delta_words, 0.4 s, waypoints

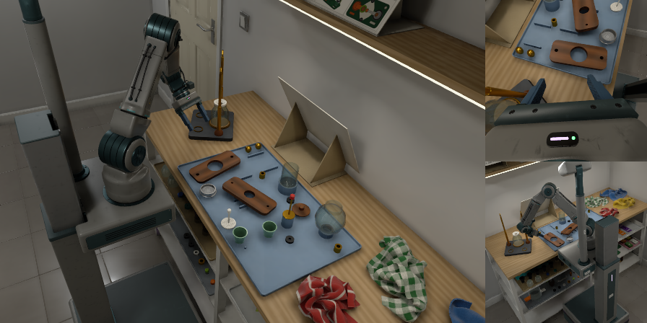R -122 877 1321, 54 74 -41, -61 1 -79, 83. Base. Camera 1024, 4 63 78, 100 -7 0

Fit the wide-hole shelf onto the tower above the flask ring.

R right 10 down 48 near 137 cw 13 B500500500
